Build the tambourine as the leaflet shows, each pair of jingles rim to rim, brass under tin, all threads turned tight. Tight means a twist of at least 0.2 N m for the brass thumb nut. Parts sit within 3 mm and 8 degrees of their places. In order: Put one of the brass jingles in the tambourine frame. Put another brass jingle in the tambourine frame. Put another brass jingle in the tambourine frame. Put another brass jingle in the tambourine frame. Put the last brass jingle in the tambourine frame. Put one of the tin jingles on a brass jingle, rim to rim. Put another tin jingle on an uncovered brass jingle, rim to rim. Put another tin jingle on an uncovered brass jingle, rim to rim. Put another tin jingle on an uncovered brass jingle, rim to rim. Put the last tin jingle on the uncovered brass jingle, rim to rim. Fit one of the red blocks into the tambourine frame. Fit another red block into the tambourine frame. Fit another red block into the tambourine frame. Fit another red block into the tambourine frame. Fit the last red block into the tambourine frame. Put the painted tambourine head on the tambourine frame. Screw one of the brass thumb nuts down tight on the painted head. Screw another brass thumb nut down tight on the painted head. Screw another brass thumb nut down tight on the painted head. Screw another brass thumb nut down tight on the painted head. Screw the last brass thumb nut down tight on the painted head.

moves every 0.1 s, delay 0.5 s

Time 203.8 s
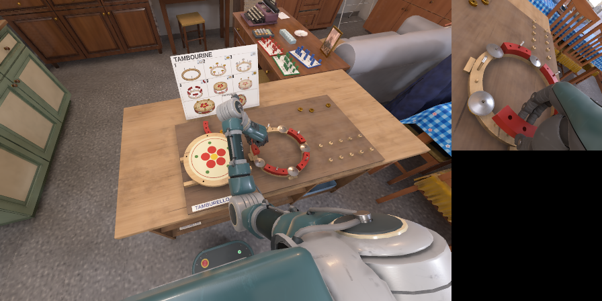C558 R529649352504600496600496498018t514531624i524564625m506565625r490543555l478542551e514627276

R499506499e506501501
R499513499e511503501
R500517499e515504500
R500516499e514503500
R500510498e510502500
hold
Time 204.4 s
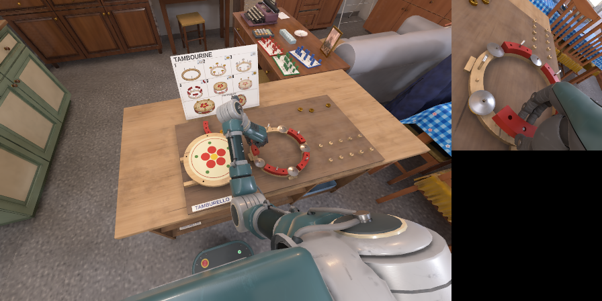C558 R529650353504600497600496498018t514531624i524564625m506565625r490543555l478542551e515628276

hold
Rt503516495i499491497m500492497
Rt501506498i500497499m500497499
Rt500499500i500501500m500501500
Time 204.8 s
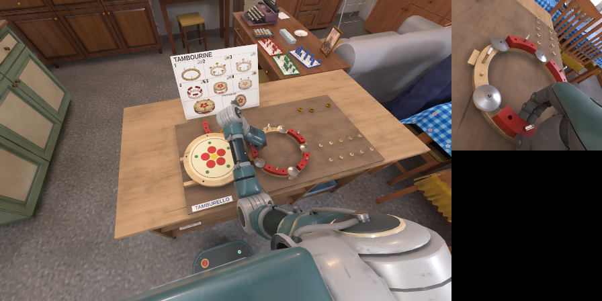C558 R529657353504600497600496498018t514531624i524564625m506565625r490543555l478542551e521629275

Ri500501500m500501500
R499497499t500499500i500502500m500502500
R499494499500499500500t500498500i500502500m500502500
R499488499500494500500t500493500i499505500m500506500r500499501l500499501
R500483499500487500500t500493500i500505500r500497503
R500476499500473500500i500504500m500503500r500499505l501498505
R497471499500461501500r500499504l501499504e531508489
R491469502500455501500r500499506l501499506e534506492
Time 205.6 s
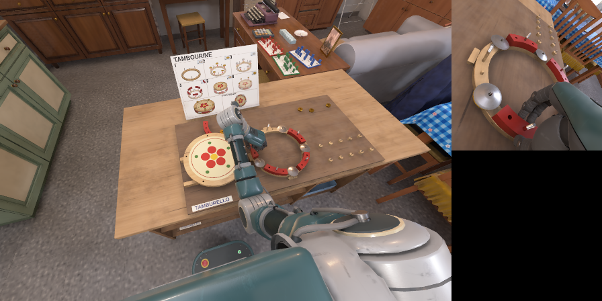C558 R529657352504600497600496498023t515528624i524566625m506567625r490543555l478542551e521629275

R484469507501454501500e530502499
R475475513501453500500r500500504l500499503
R470482516500453500500r500500502e524497509
R467486517500453501500l500500501e532492517
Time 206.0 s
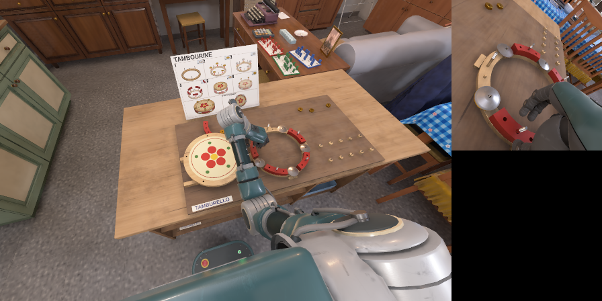C558 R529651353504600497599497516035t514522624i524571625m506572625r490541558l478540553e525630274

R466486518500454501500e532489521
R466486518500454502500e525487522
R466487518500454502500
R466487518500453502500
